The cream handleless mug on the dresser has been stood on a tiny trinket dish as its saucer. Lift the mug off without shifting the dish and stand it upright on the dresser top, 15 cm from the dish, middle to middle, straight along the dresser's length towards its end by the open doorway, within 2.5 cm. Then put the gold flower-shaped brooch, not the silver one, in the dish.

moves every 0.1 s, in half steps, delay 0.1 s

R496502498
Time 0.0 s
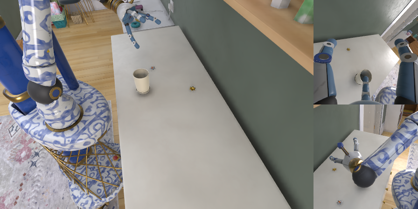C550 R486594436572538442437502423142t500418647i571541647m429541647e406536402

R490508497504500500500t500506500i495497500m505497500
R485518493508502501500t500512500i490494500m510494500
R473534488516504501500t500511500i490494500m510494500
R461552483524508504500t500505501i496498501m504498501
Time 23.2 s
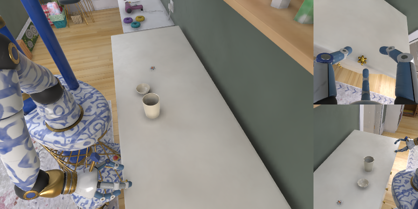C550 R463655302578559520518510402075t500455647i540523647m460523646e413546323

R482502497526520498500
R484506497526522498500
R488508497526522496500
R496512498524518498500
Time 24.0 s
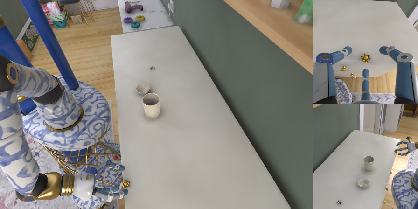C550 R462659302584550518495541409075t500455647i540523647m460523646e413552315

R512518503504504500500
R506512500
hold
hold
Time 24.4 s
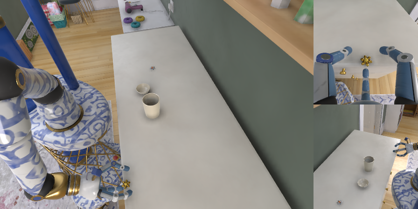C550 R464662303585550517493543410075t500455647i540523647m460523646e416555314

R498502498
hold
hold
R498502498
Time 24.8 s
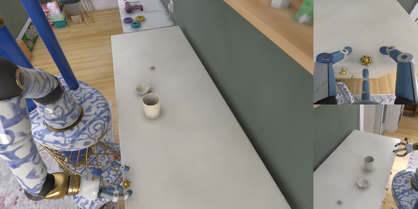C550 R464662303585550517493543410075t500455647i540523647m460523646e416555314

R498502496
hold
R498502498
hold
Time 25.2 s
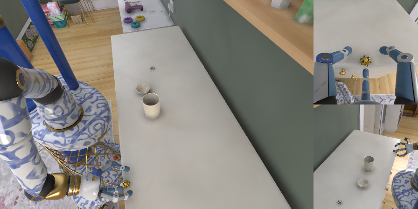C550 R464662302585550517493543410075t500455647i540523647m460523646e416555314

hold
R500500500
Rt500503500i498499500m502499500
R500502500t500505500i496497500m504498500
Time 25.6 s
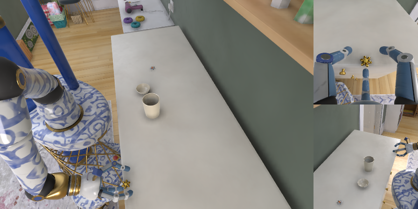C550 R465662303585550517493543410075t500455647i540523647m460523646e416555314

Rt500505500
Rt500505500i496498500m500500501
Rt500506500i495498500m499500500
Rt500506500i495498500
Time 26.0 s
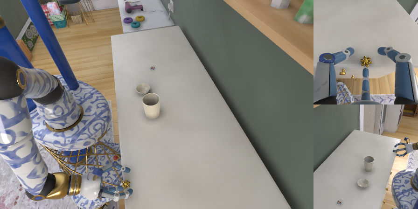C550 R465662303585550517493543410067t500461647i535520647m461522647e416555314

Rt500506500i496497500
Rt500506500i496497500
Rt500506500i496497500
Rt500506500i495498500
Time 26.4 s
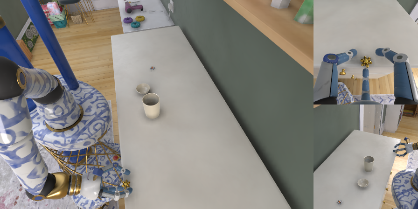C550 R465662303585550517493543410058t500469647i530517647m461523647e416555314

Rt500506500i495498500
Rt500506500i495498500
Rt500506500i496497500
Rt500506500i496497500
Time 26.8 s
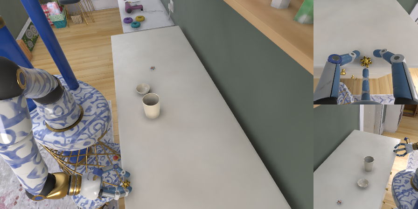C550 R465662303585550517493543410049t500476647i525515647m461523647e416555314

Rt500506500i496497500
Rt500506500i495497500
Rt500506500i495497500
Rt500506500i495497500
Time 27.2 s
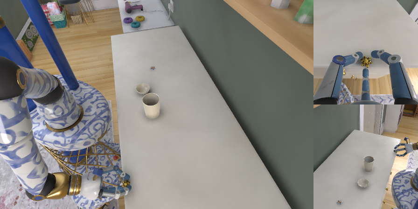C550 R465662303585550517493543410040t500484647i520511647m461523647e416555314

Rt500506500i495497500
Rt500506500i495497500
Rt500506500i495497500
Rt500501500i495497500
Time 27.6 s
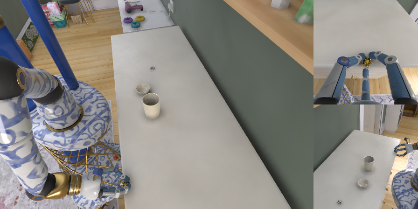C550 R465662303585550517493543410031t500491647i514508647m461523647e416555314

Rt500499499i495497500
Ri495497499
Rt500502499i498499499m501500500
Rt500506498i495498497m506497499
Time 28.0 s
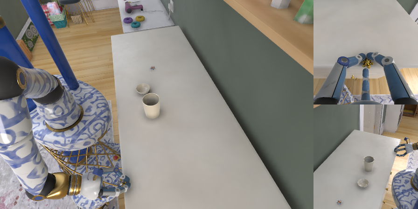C550 R465662303585550517493543410027t500491646i509505647m460523647e416555314

Rt500506498i494498497m507496499
Rt500504499i496498498m505497500
Ri496498498
Rt500503499
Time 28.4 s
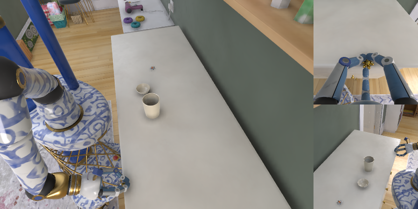C550 R465662303585550517493543410023t500494646i508505646m463521646e416555314

Rt500504498i495497497m505498499
Ri494497497m505497499
hold
hold
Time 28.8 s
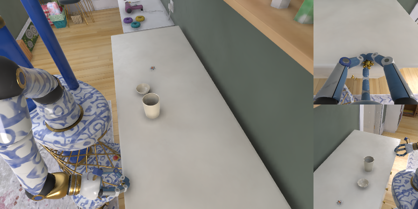C550 R465662303585550517493543410022t500494646i508504646m464521646e416554314

hold
hold
Ri495497497
hold
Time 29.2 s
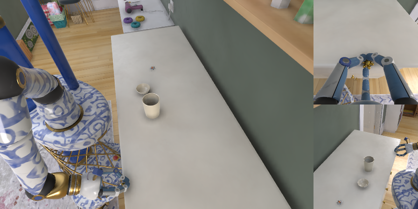C550 R465662303585550517493543410022t500494646i508504646m464521646e416554314

hold
Rt500504498
hold
hold
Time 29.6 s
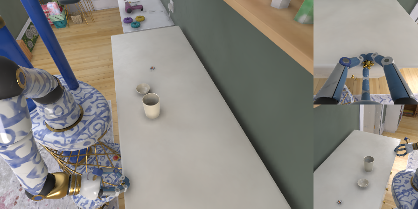C550 R465662303585550517493543410022t500494646i508504646m464521646e416554314

R496502498500500496500
R494502498
R494504498500500496500t500505498i494497497m505497499
R494504498502500496500
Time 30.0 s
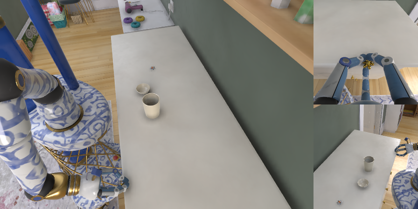C550 R464662303585549517493543410020t500495646i508504646m466520646e416555313

R494502498502500496500i494496497m504498500
R492502497500500496500t500505498i493496497
R492504497500500496500
R492504495500500496500m504498499
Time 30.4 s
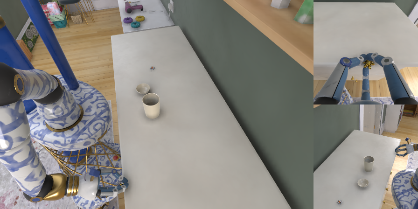C550 R464662303587546517494544410019t500495646i508505646m467519646e415556312

R492504495500500496500t500506497i492495496
R492504497500500496500m503498499
R494504498502500496500
R494504498502500496500t500499500i498499500m500500501
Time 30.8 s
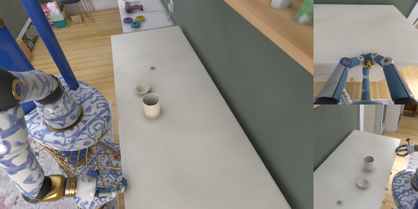C550 R463662302588544518496545411016t500495646i508504647m470517645e414558310

R492504495500500496500i496498500m502499501
R492504495500500496500
R494502498500500496500i495498499m503498501
R494502498500500496500m503498501
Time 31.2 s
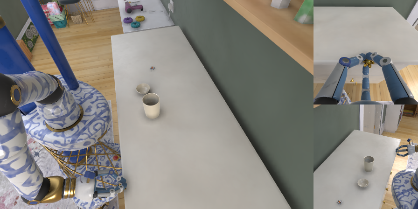C550 R462662302589541518497546411017t500492647i508503648m472516646e414559308

R494504498500500496500m504498500
R494504498500500496500m505497500
R494504498502500496500m505497500
R494502498502500496500m504497500
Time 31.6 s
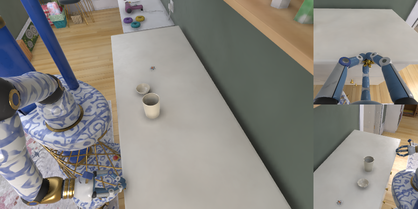C550 R461662302590539518498546411013t500492647i508503648m476514647e413561307

Rm505497500
Rm505497500
Rm505498500
Rm506497499
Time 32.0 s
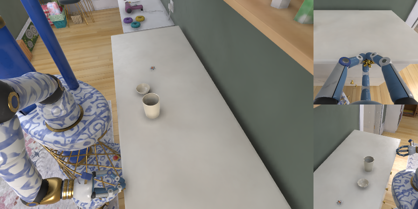C550 R461662302591537518499547412010t500492647i508503648m480511647e412562306

Rm506497499
Rm506496499
R500498498m506496499
Rt500503498i493498496m505497497
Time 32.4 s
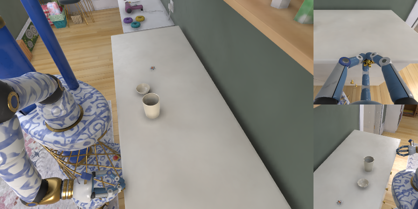C550 R461662302591538518499547412009t500492647i508503648m482510648e412562306

R500496500t500507497i489495494m510495495
R500496500
R500496500t500506497
R500498498m507496497
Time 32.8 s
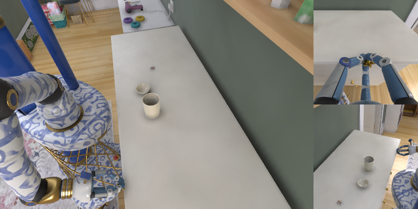C550 R461661302591538518499547411006t500494647i506503648m484509647e412561307

R500496498
R500496498
R500496500
R500498498i491495495m506497497
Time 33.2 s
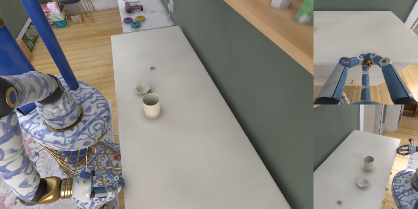C550 R461660302591538519499547412005t500493646i506503648m484509646e412560307

R498498498t500504498i492496496m505498498
R496496498
R496494498
R498494498
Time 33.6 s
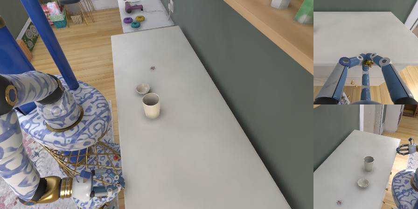C550 R461659302591537519499547412006t500493647i506504648m484509646e412559308

R498494498
R498492498
R496488498
R496484500
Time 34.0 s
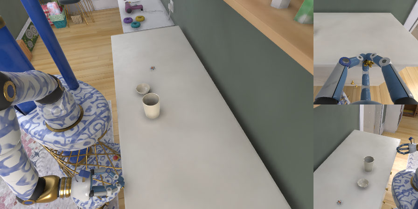C550 R461657302591537518499547412006t500493647i506504648m484509646e411557309

R498482500
R504480504
R509476511
R520478524
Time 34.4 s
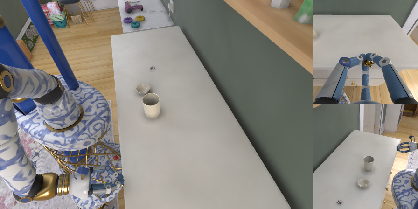C550 R461653302591538518499547411006t500493647i506504648m484509646e411554312

R531486535
R539492541
R535496541
R520500526
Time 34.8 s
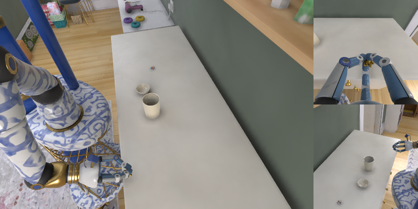C550 R469649311591537519499547411006t500493647i506504648m484509646e412549318

R505502508
hold
hold
R500496506498494502500
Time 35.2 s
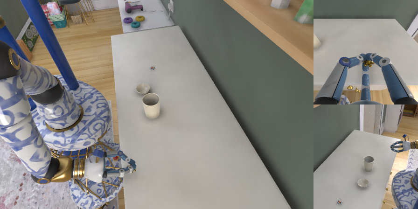C550 R471649313591537518499547412006t500493647i506504648m484509646e414548320

R505492514494490505500
R510484529489482509500
R515476541487476513500
R516472547485472515500
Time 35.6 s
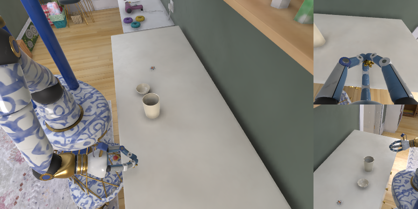C550 R473647318587543525505542409006t500493647i506504648m484509646e414545325

R518472552485470517500
R518472552485470517500
R518472552485472517500
R518472552485472517500
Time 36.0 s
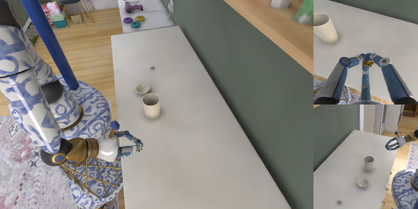C550 R477641330574557537521533408006t500493647i506504648m484509646e411536340

R518472552485470517500
R518472552485470517500
R518472552485470517500
R517472558485470515500
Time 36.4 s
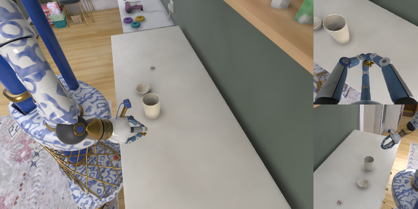C550 R481635342557570543537526411006t500493647i506504648m484509646e407532352

R515474565487472515500
R512476577487472517500
R507480587487472517500
R498486598489476513500
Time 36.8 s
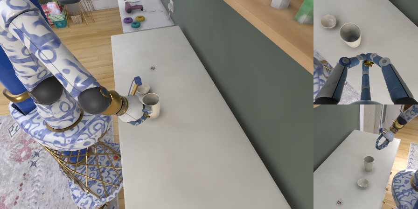C550 R484630357538581545552521417006t500493647i506504648m484509646e403530361

R490492604491480509500
R483496605491482507500
R481498607493484507500m506497498
R481500605495486508500m505497498
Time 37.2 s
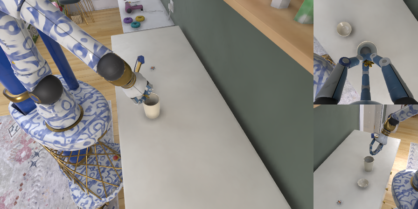C550 R482629379525587543562519424006t500493647i506504648m484509646e398529367

R481502605495488508500t500505498i491495495m506497498
R481502605495488508500t500505497m507497497
R482508603495486508500t500506497i490494494
R482526593496488506500
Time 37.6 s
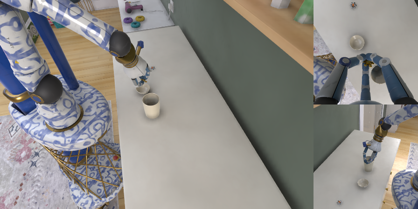C550 R479629402516590540568520429005t500493647i506503648m484509646e396528370

R486548579498490504500
R487568557500494502500
R489578533500498502500
R493568515
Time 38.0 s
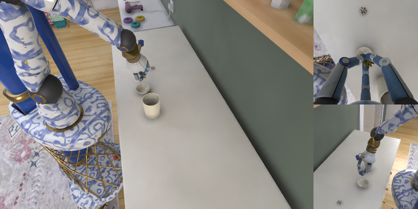C550 R477640418510592539571520433005t500493647i506503648m484509646e405530371

R494548505
R494524500
Rt500505498i491495495m506497498
Rt500504498i492496496m504498498
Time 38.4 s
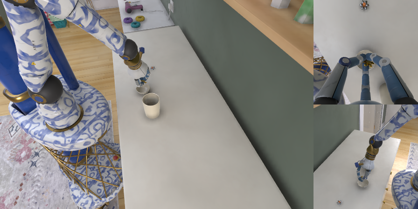C550 R476649420510592538571520433005t500493647i506503648m484509646e414532371

hold
hold
hold
hold
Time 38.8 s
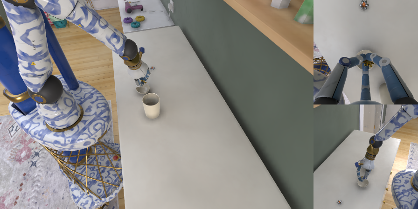C550 R476649419510592538571520433006t500493647i506504648m484509646e414532371

hold
R494500498
hold
hold
